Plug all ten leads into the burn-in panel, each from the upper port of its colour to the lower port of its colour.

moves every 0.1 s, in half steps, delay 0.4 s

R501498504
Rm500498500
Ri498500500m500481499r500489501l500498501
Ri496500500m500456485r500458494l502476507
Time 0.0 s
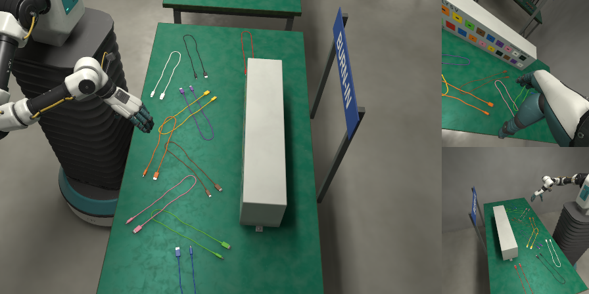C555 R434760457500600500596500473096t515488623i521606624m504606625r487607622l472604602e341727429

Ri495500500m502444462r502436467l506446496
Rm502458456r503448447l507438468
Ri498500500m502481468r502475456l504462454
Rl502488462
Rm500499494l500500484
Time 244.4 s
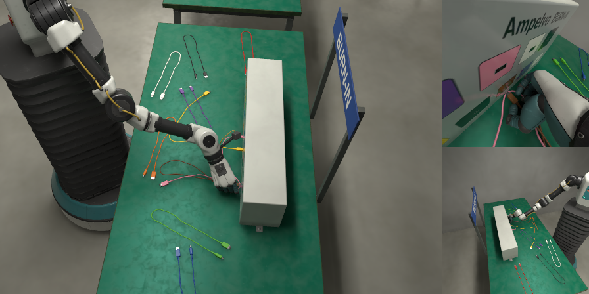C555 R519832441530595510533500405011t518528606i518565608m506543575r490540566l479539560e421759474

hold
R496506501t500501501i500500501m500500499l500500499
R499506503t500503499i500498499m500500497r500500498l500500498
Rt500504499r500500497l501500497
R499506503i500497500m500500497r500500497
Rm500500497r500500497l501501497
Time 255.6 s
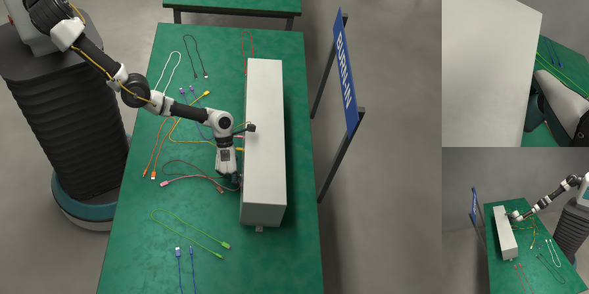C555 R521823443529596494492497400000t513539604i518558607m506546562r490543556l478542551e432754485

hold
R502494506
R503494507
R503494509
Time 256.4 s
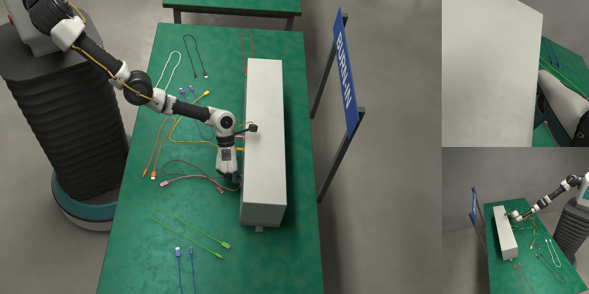C555 R521823444526596494490496401000t513540603i518559607m506546562r490543556l478542551e435752487

hold
hold
hold
hold
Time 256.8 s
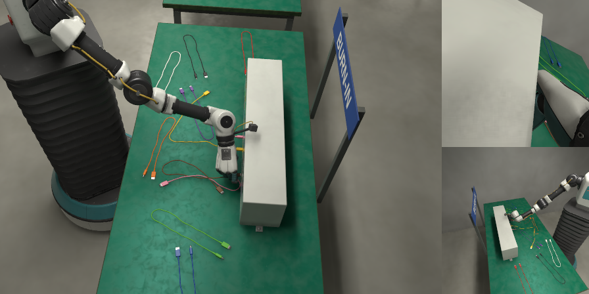C555 R521823444526596494490496401000t513540603i518559607m506546562r490543556l478542551e435752487

hold
hold
hold
hold
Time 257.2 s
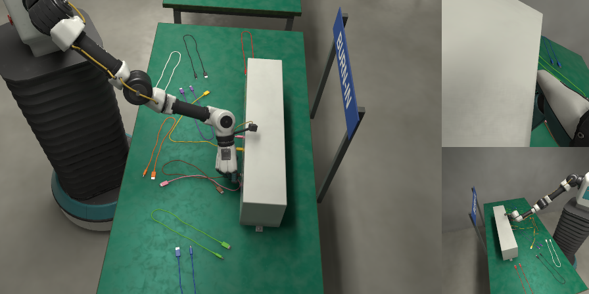C555 R521823444526596494490496401000t514539604i518559607m506546562r490543556l478542551e435753487

R507492506500502504500
R505490507501504508500
R505490509501506504500
R507492508500508496500
R507494508499504485500
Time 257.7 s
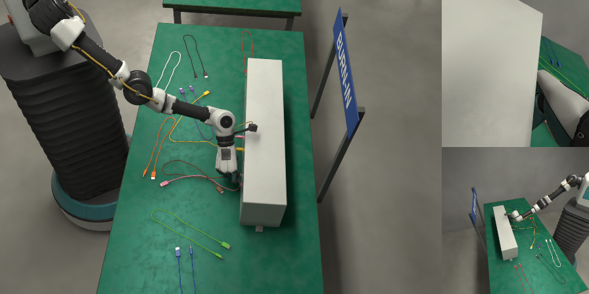C555 R521823444526596494490496401000t514539603i518559607m506546562r490543556l478542551e435753487

R507496506497498482500
R508494504500490487500
R508492504499486498500
R510490505501492508500
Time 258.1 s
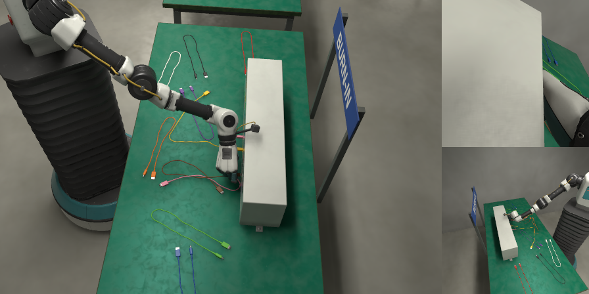C555 R521823444524597493485497401000t514539603i518559607m506546562r490543556l478542551e439749490

R509488507500498513500
R510488509500502506500
R510492509501504497500
R509494507500502494500
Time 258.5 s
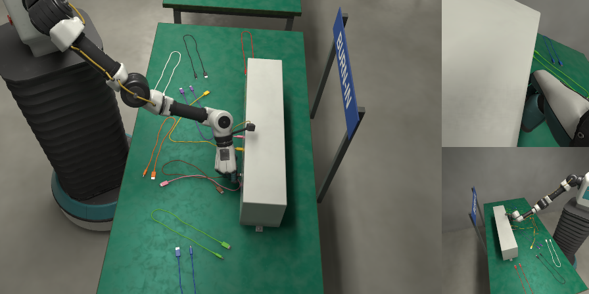C555 R521823444530595494491496400000t515539603i518559607m506546562r490543556l478542551e432754486

R509492507
hold
hold
R509490507501498508500
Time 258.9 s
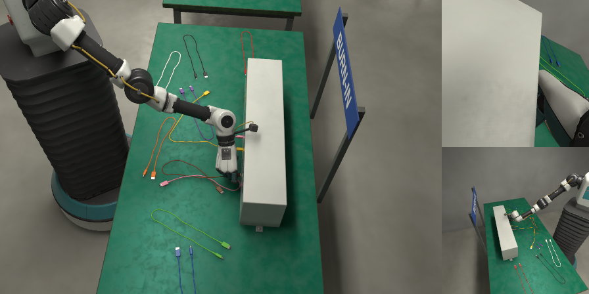C555 R521823444527596494488497401000t514539603i518559607m506546562r490543556l478542551e436752488

R509488507501498515500
R510488509501504508500
R510490509500508496500
R509494507498504484500
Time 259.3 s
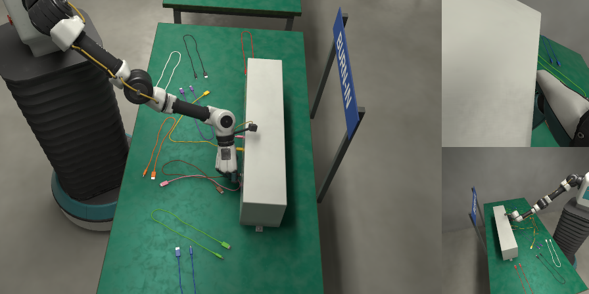C555 R521823444527596493489496401000t514539603i518559607m506546562r490543556l478542551e435752488

R508496505498496477500
R510494505500488483500t510522487
R510490503500484496500
R512486504501488508500
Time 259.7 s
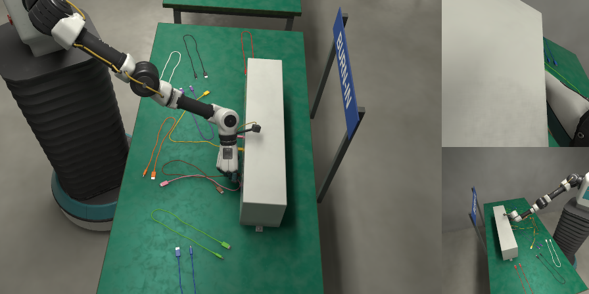C555 R521822444524597493485496401000t514539603i518559607m506546562r490543556l478542551e441747491

R511486507500498517500
R512488508500504511500
R510492509501504497500
R509492507501502491500
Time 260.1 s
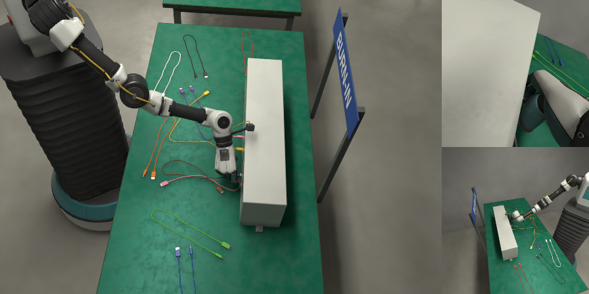C555 R521823444531595494492497400000t514539604i518558607m506546562r490543556l478542551e432755485

hold
hold
R511490507499500509500
R513488506500500517500
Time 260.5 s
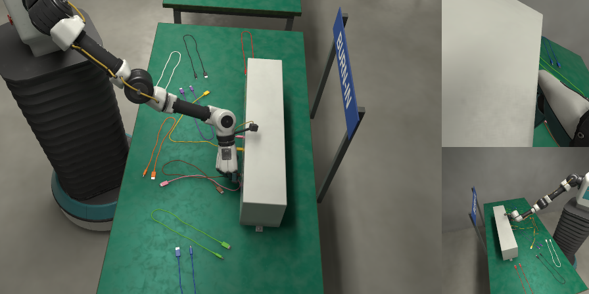C555 R521822444527596494490497401000t514539604i518558607m506546562r490543556l478542551e436752488

R512488510500506511500
R511490513500510496500t508523485
R511494511499508485500
R509496507499500481500
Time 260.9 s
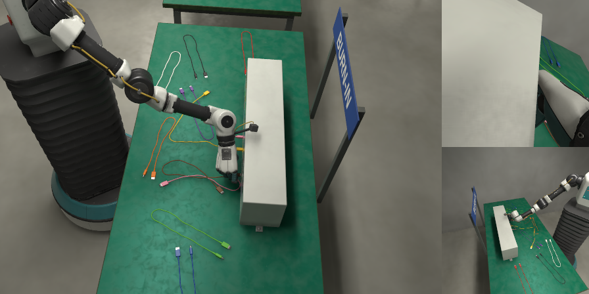C555 R521822444524597494489496401000t514539604i518558607m506546562r490543556l478542551e436751488

R504498505499494481500
R500496504499488485500
R501494502500484496500
R503492501501486508500
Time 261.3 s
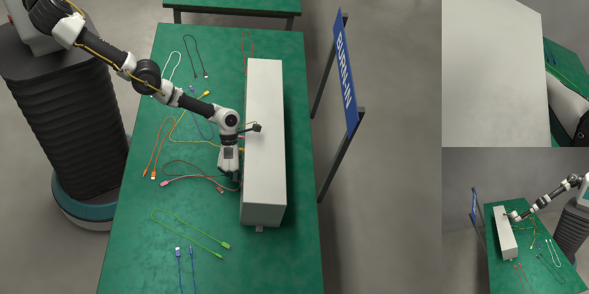C555 R522822444526596492484496401000t512540603i518558607m506546562r490543556l478542551e442745492

R503490501501494519500
R502490506499502515500
R501494508499506503500
R500496506500506494500
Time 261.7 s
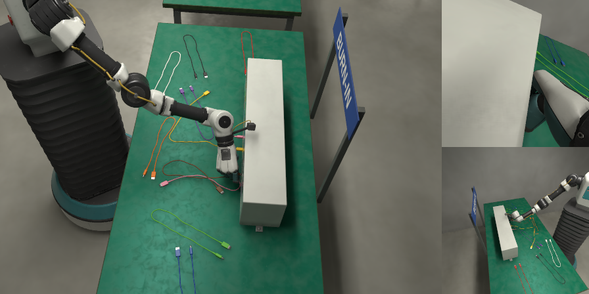C555 R523822444532594495492497400000t513540603i518558607m506546562r490543556l478542551e433754486

hold
hold
hold
hold
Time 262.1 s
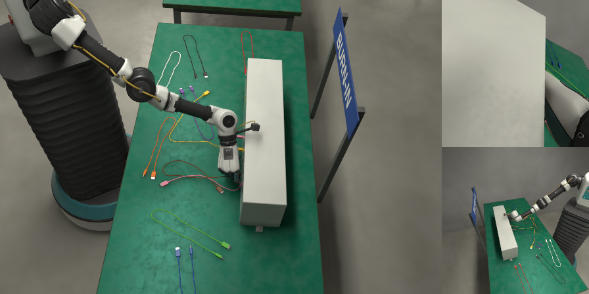C555 R523822444526596494491496401000t513540603i518559607m506546562r490543556l478542551e437750488

hold
hold
hold
hold
hold
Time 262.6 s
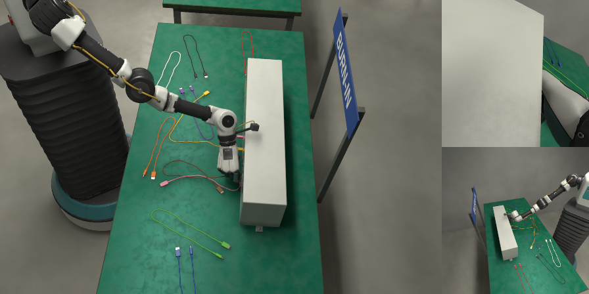C555 R523822444527596494490497401000t513540603i518559607m506546562r490543556l478542551e436751488

hold
hold
hold
hold
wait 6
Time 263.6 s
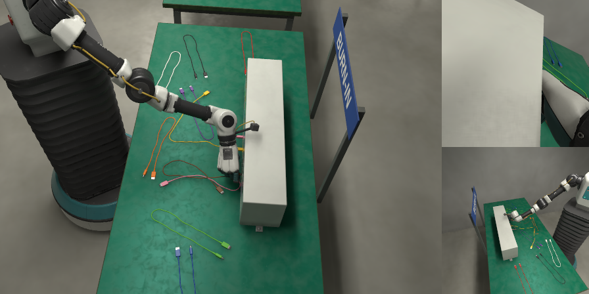C555 R523822444527596494490497401000t513540603i518559607m506546562r490543556l478542551e436751488

hold
hold
hold
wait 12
R501494504
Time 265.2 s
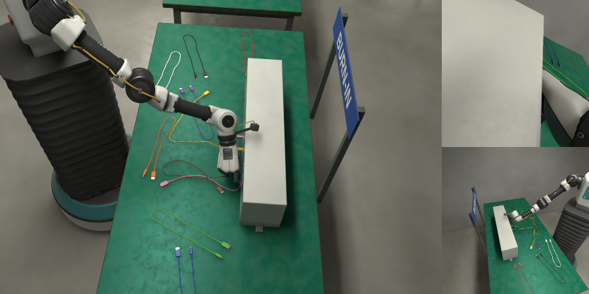C555 R523822444527596494490497401000t513540603i518559607m506546562r490543556l478542551e436751488

R504494505
R506496504
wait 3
R501494504
R497496503
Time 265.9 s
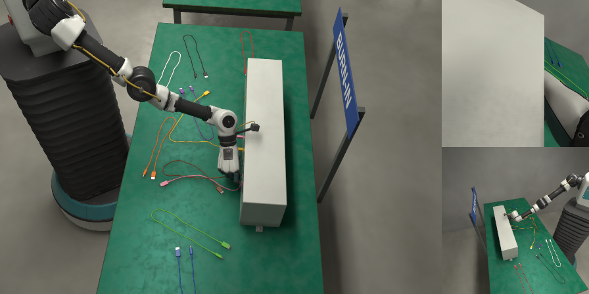C555 R523822444527596494489497401000t513540603i518559607m506546562r490543556l478542551e438750489

R494496502
R494498502
R494496500
hold
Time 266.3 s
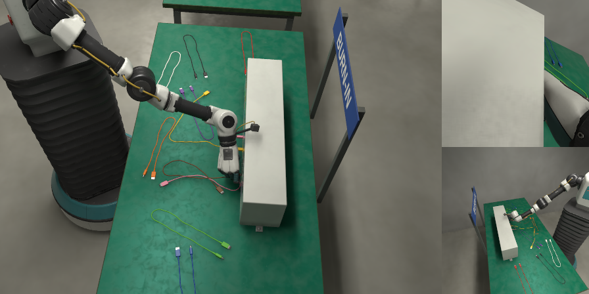C555 R523822444527596494490497401000t512540603i518559607m506546562r490543556l478542551e438750489

hold
Rt507520488i505479486
Rt507516491i504482489m500500498r500501498l500501499
Rt506512494i503486492
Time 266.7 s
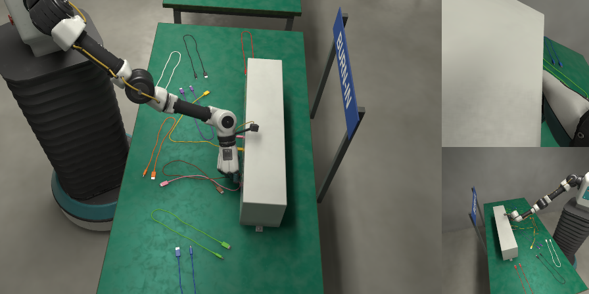C555 R522822444528596494490497401000t513540603i518558607m506546562r490543556l478542551e436751488

Rt505509496i502488493m500500499r500501499
R494496500m500500501
hold
hold
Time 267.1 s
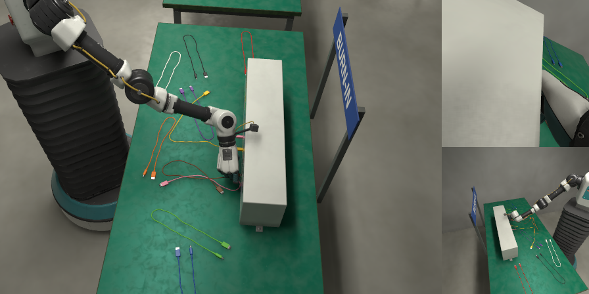C555 R522822444528596494490497401000t514539604i518559608m506546561r490543555l478542550e436752487

hold
R494494500t503511494m500500501r500499501l501499501
R492494501
R492496501
